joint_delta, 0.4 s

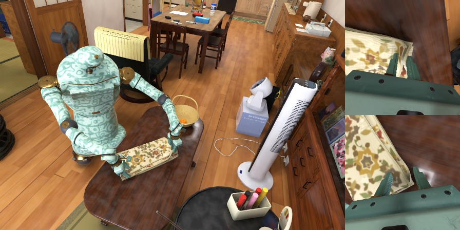R joints 96 -7 -72 36 100 -74 -21, 722 86 523, 5 45 -89, 97 -22 -6, 53. L joints 74 49 -42 75 95 -109 -36, 660 425 522, 3 1 -100, 99 11 3, 22. Torso joints 12. Camera 1501 -82 1598, -69 38 -62, 42 90 9

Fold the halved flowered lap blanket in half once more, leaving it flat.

R486471509431492526443500 L412549533604401644488500
